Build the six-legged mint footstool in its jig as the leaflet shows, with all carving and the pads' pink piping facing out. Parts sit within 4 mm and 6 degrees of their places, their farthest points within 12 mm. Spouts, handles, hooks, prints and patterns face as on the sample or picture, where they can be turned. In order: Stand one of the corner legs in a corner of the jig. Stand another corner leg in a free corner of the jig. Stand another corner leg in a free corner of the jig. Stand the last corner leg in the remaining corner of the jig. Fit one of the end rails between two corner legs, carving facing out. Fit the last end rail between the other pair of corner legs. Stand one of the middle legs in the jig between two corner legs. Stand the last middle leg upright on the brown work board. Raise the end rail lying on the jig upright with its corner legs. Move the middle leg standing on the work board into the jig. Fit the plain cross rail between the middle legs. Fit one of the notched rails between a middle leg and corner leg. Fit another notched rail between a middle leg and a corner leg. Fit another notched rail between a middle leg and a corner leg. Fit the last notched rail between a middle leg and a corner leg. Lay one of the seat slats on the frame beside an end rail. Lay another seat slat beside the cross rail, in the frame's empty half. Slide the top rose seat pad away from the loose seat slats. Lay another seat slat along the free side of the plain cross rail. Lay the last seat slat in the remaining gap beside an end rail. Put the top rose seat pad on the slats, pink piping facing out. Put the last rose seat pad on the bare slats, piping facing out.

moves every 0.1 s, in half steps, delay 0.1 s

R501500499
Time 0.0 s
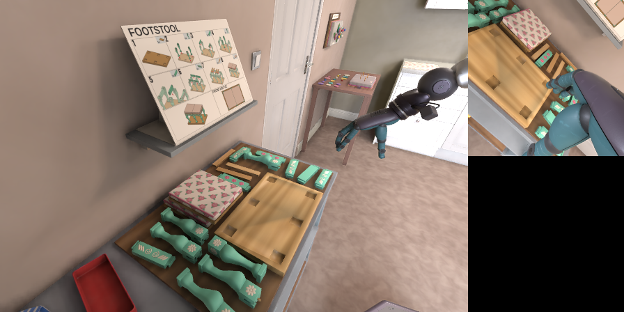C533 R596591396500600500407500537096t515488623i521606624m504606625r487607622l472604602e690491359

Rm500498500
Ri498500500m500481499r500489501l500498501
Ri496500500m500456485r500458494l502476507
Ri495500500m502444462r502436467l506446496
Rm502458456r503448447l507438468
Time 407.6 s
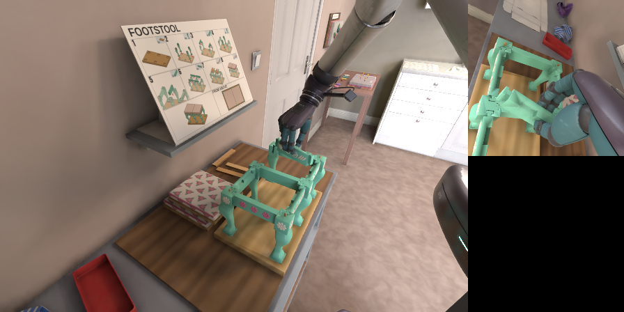C533 R546591402500600497417499445012t515532624i524559625m507559625r490543556l478542551e566482356

R479500541500548500500
R479500541500548500500
R478502539500548500500
R479504538497548500500
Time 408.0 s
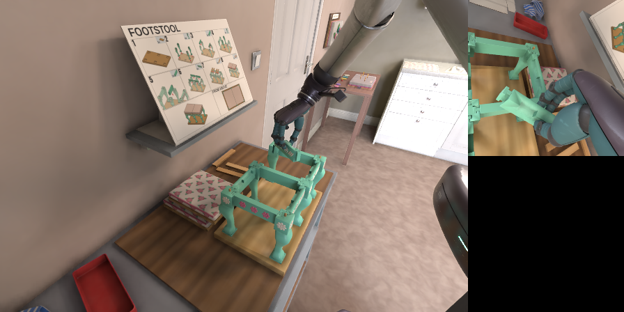C533 R542591408500600496405499468012t515532624i524559625m507559625r490543556l478542551e565483356

R479504538497548500500
R479506538500548500500
R476506538500548500500
R478508536500548500500
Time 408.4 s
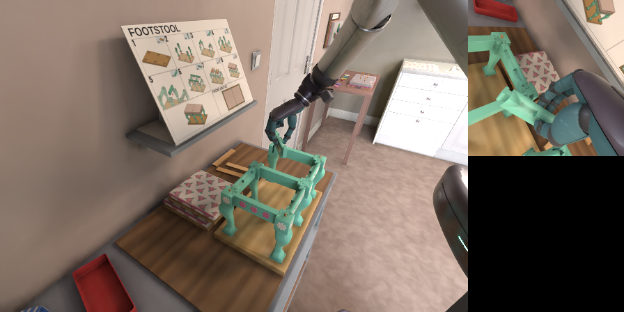C533 R538593415499600495400499499012t515532624i524559625m507559625r490543556l478542551e564484356

R479510535499548499500
R480514536499550499500
R482518535500548500500
R483522530499548501500
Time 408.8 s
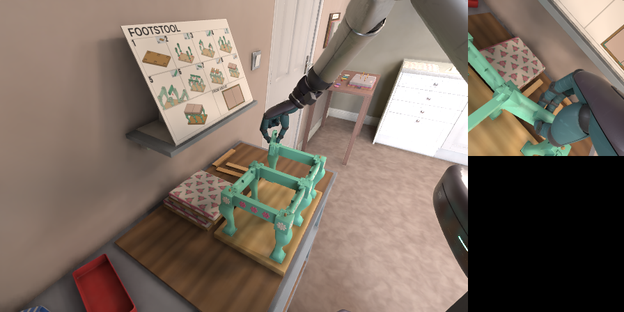C533 R534594421498600494403500524012t515532624i524559625m507559625r490543556l478542551e562485355

R487526523499544501500t502517494
R491530516499538499500
R496526510500526500500
R499516504500514500500
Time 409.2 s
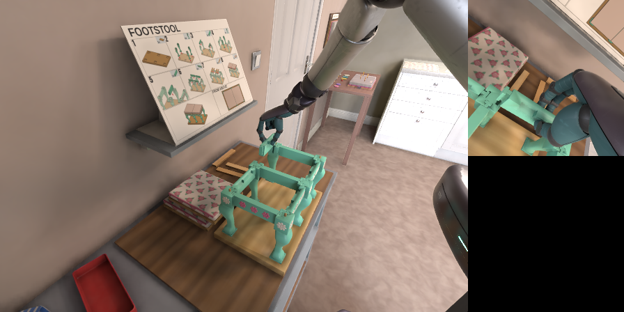C533 R531600426497600494414500551012t515532624i524559625m507559625r490543556l478542551e559488354

hold
hold
hold
R501502499503500500500
R501506499
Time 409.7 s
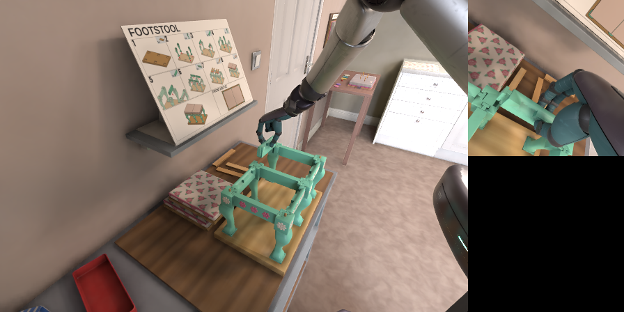C533 R531601426496600494416500554012t515532624i524559625m507559625r490543556l478542551e558489354

R501510499503500500500
R501512499503500500500
R501512499504500501500
R503512497
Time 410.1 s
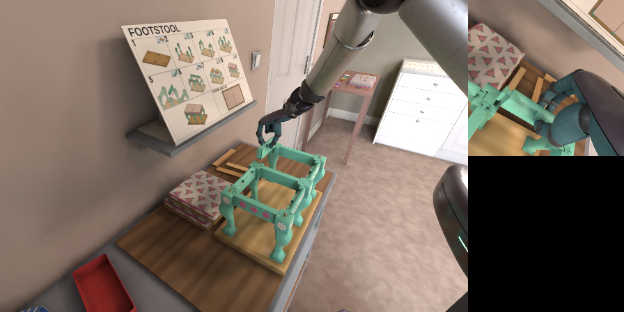C533 R531603426496600495416499554012t515532624i524559625m507559625r490543556l478542551e557490354

hold
hold
R501500499
hold
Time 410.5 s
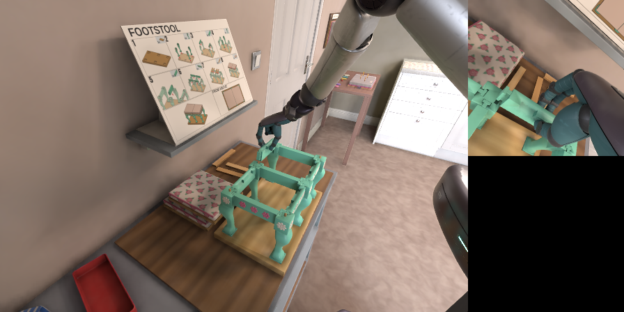C533 R531604426496600497416498554012t515532624i524559625m507559625r490543556l478542551e557491355

hold
R503500503
R504502504501500499500
R504504504506500497500
R503504500507500495500
R500504497508500494500
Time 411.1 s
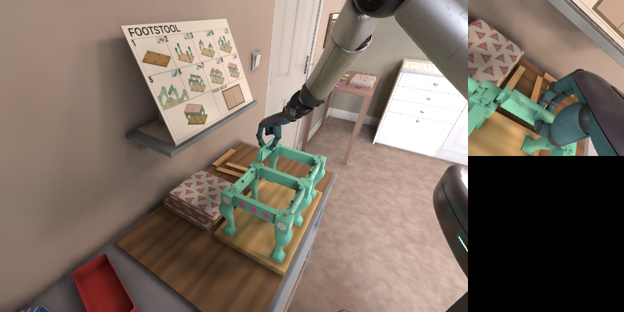C533 R531605427496600498416498554012t515532624i524559625m507559625r490543556l478542551e557491355

R500504494508500494500
R500504494507500495500
R500504494
R500504497
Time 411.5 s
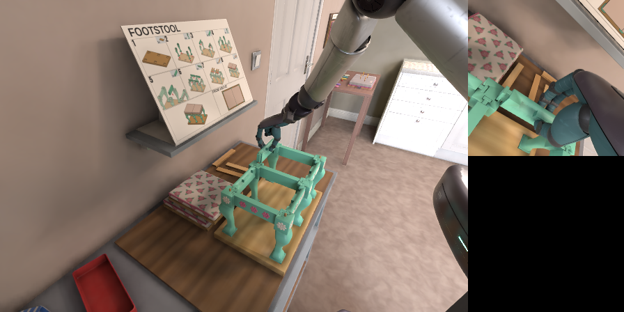C533 R531606427500600502416498554012t515532624i524559625m507559625r490543556l478542551e555491353

R500508497
R500510497
R501510499
R501508499
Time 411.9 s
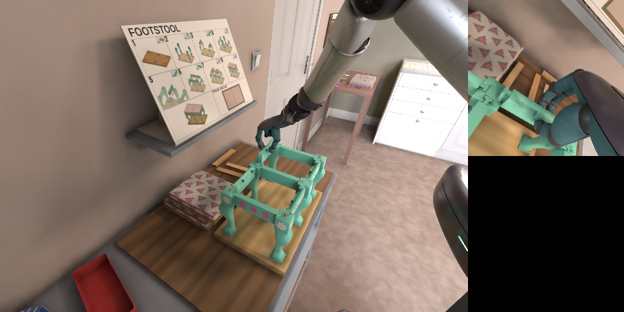C533 R531607426500600503416498554012t515532624i524559625m507559625r490543556l478542551e555492352

hold
hold
hold
R501504499
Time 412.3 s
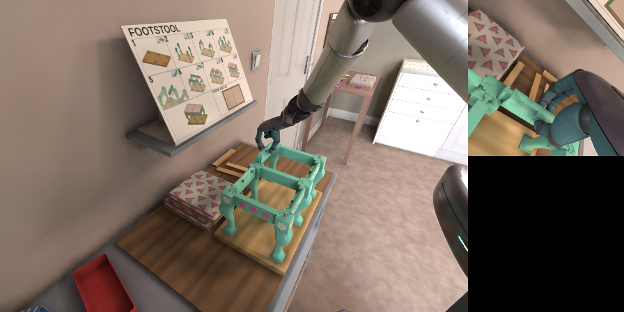C533 R531608426500600503416498554012t515532624i524559625m507559625r490543556l478542551e555492353

R500506497
R500510497501500499500
R500512497t503517495m499491496
R501512496
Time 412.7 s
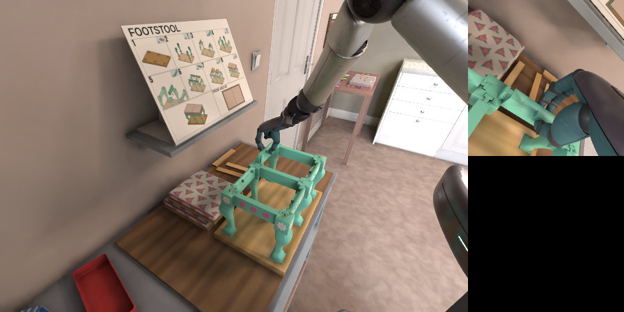C533 R531608426500600503416498554012t515532624i524559625m507559625r490543556l478542551e554493353

R501512496503498500500
R501512496
R500512497
R500508497501500499500
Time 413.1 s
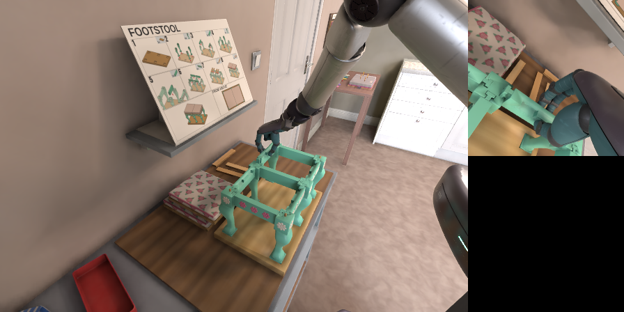C533 R531611426501600504416498554012t515532624i524559625m506559625r490543556l478542551e554494353

hold
hold
hold
R501504499
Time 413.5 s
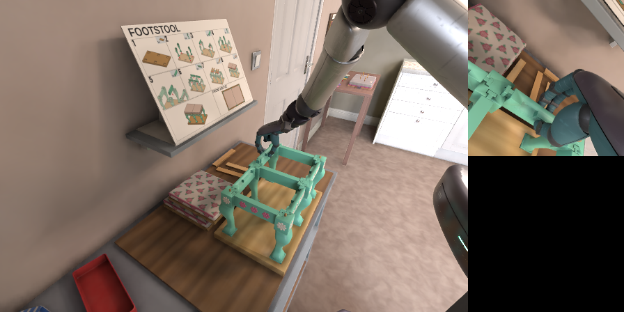C533 R531612426501600505416498554012t515532624i524559625m506559625r490543556l478542551e553495353

R501508499
R500512497501500499500
R501512496
R501512496503500500500
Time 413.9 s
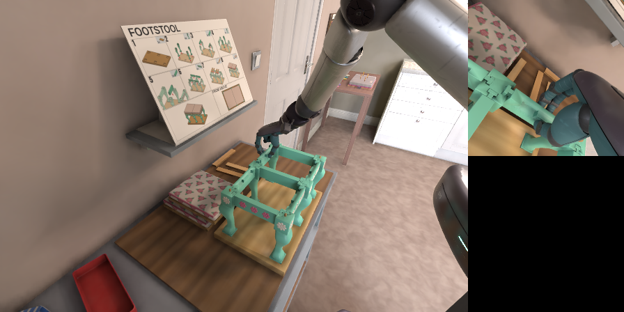C533 R531613426502600505416499554012t515532624i524559625m506559625r490543556l478542551e553495353

R503512497
R501510499
R501510499501500499500
hold
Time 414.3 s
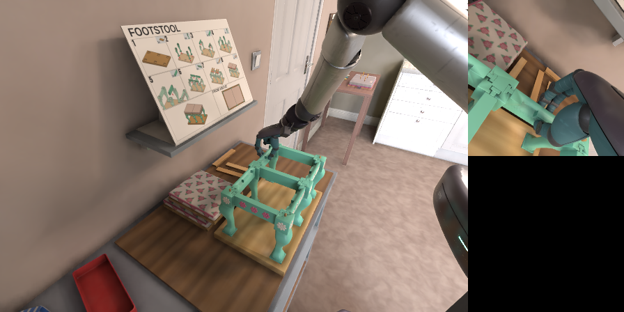C533 R531614426501600506416498554012t516532624i524559625m506559625r490543556l478542551e552497353

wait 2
R503502497t502513496i498495498m499493497
R504500496t500504499i499498499m500498499
Rt500499500i500501500m500501500
R504500498t500497500i501503500m500503500
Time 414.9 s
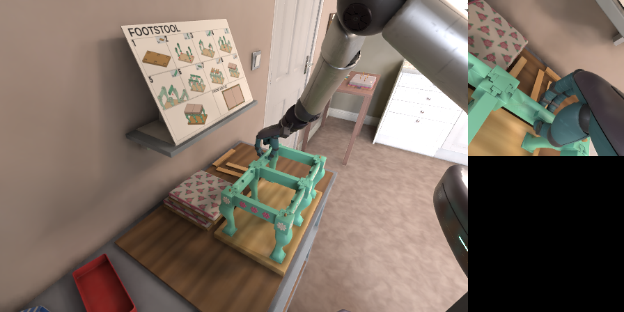C533 R531615426502600506416498554013t515531624i523559625m506559625r490543556l478542551e552497353

Rt500495500i501505500m500505500
Rt500488500i500513500m500514500r500500503l500498504
Rt500492500m500512500r500499503l500499503
Ri499508500m500508500r500498507l501498506
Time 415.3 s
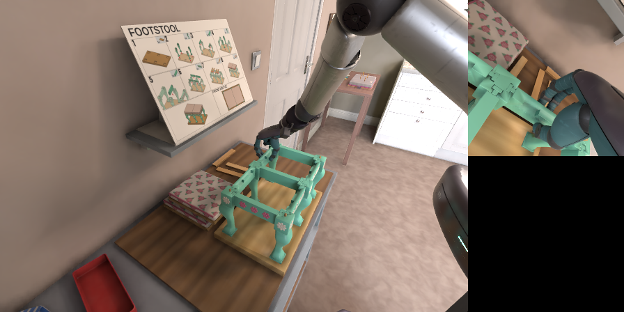C533 R531615426502600506416499553025t515525624i524565625m506565625r490543556l478542551e552497353

Rr500499504l500500503
Rl500500503
R501498499r500500502l500500502
hold
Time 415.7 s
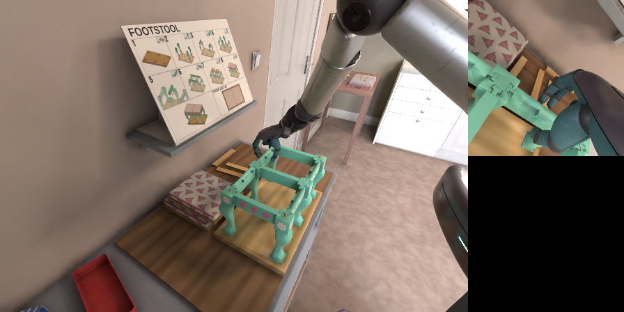C533 R531615426502600506416499554038t515520624i523573625m506573625r490541562l478540557e552497353

Rr500500502
Rr500500502l501500501
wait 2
R501482499r500499501l500499501
R501466499
R503454500
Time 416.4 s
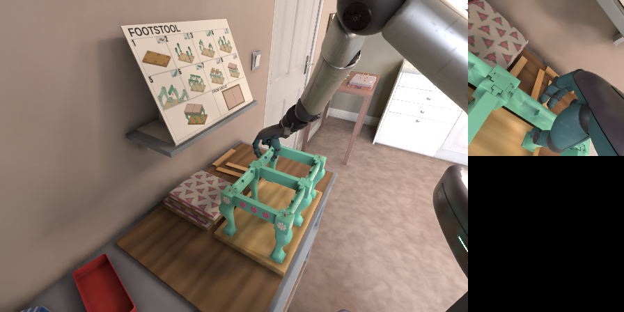C533 R531615426502600506416499554038t515520624i523573625m506573625r490541565l479540559e552497353

R504456498
R503468500
R501484499
hold
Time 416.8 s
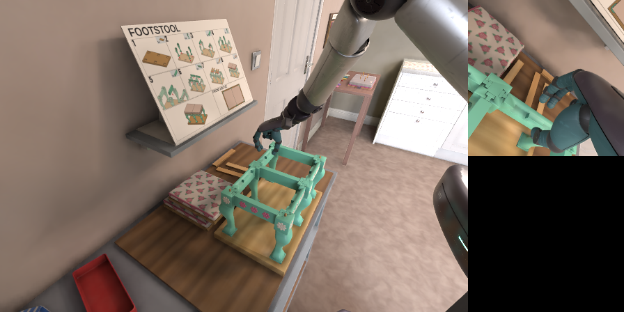C533 R531608426502600506416499553038t515520624i523573625m506573625r490540566l478539560e554491351

hold
hold
R506498497 B501499500
R510498495 B504499500
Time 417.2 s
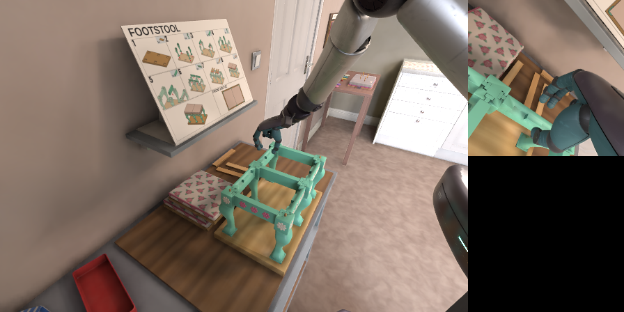C533 R531607426502600506416499553038t515520624i523573625m506573625r490540566l478539560e555491351

R515500492 B507499500
R518500489 B509499500
R525500485 B511499500
R529498483 B513499500
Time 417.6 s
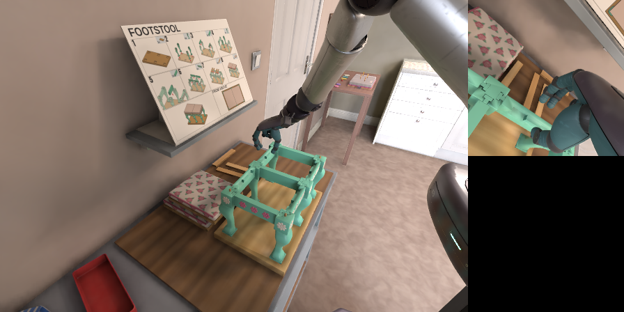C533 R530607426502600506416499553038t515520624i523573625m506573625r490540566l478539560e553490352

R532498483 B514498500
R533498482 B514498500
R536498481 B514498500
R536500479 B514498500
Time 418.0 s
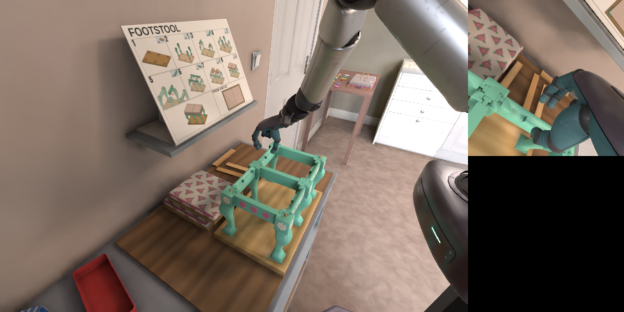C533 R530607426502600506416498554038t515520624i523573625m506573625r490540566l478539560e549488354

R533500479 B514498500
R529500483e500498494 B512498500
R526498486 B510499500
R522498488 B508499500
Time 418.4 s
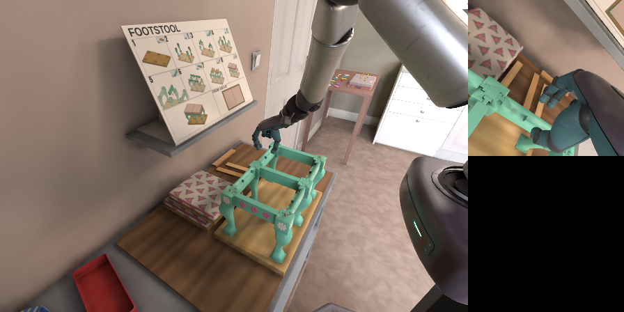C533 R530607426502600506416499553038t515520624i523573625m506573625r490540566l478539560e544487357

R518498489 B506499500
hold
hold
R506498497
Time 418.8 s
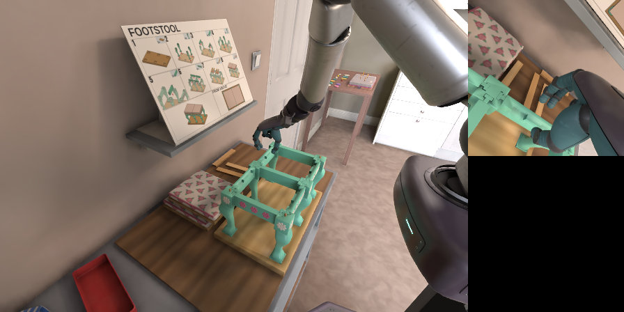C533 R531607426502600506416499554038t515520624i523573625m506573625r490540566l478539560e542487358

hold
hold
hold
R489488509497506503500
R477478519493512507500
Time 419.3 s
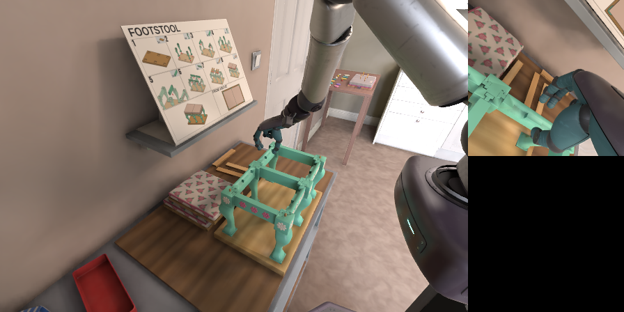C533 R531607426502600506416499554038t515520624i523573625m506573625r490540566l478539560e542487358

R470472535495522512500
R472476548499532513500
R477492555508538512500
R481510556513540509500
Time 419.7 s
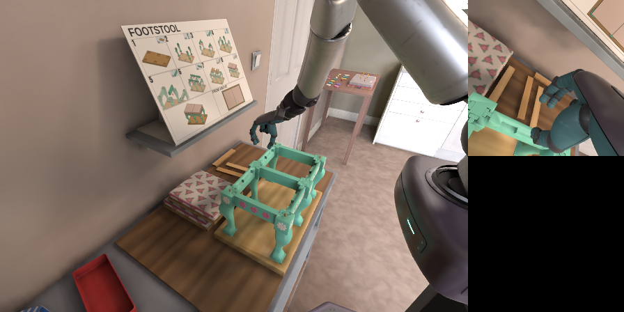C533 R527603431498600504422496563038t515520624i523573625m506573625r490540566l478539560e544485358

R487530553516540506500
R488542551517540502500
R492552550517542499500
R491558549517542496500
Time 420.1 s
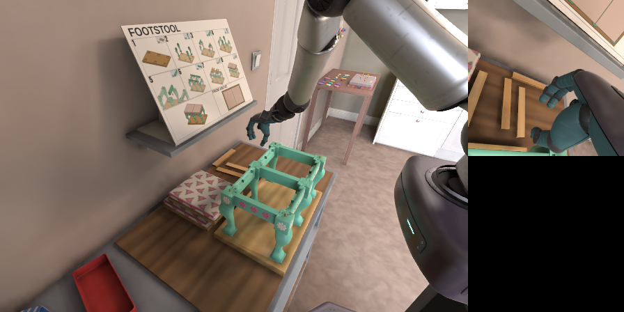C533 R523607440495599512439487578038t515520624i523573625m506573625r490540566l478539560e538493357

R492564547514544494500
R494568546511544494500
R495572544508544494500
R495572541507544495500
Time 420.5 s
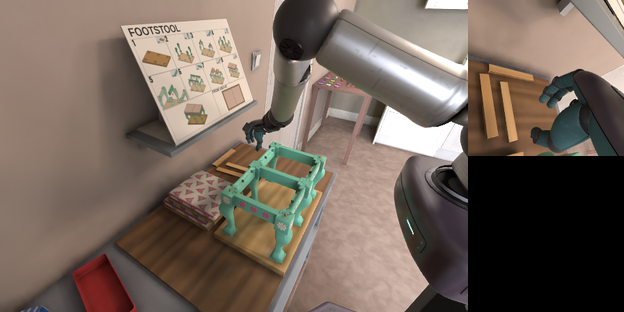C533 R522616448501598520458483589038t515520624i523573625m506573625r490540566l478539560e527509354

R495572538503546497500
R495570536500546497500
R497566533497546500500
R497562530494544503500
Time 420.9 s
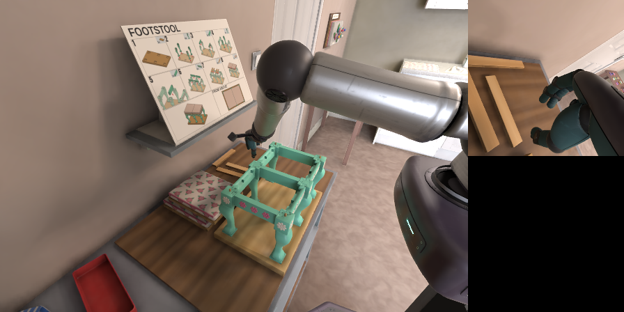C533 R521630456510597520485481597038t515520624i523573625m506573625r490540566l478539560e523526353

R498556526492544506500
R498552523490544508500e522540553
R499548518488542510500e525536556
R501542517488542513500e528530555
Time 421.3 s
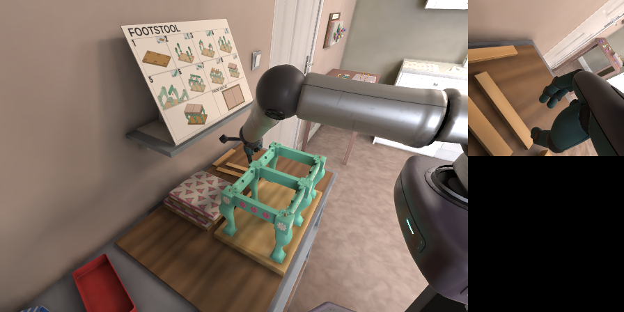C533 R520640461512598513512486598038t515520624i523573625m506573625r490540566l478539560e524535360

R501538514488540516500
R502534510489538517500
R502530507491532516500
R503524506494526513500
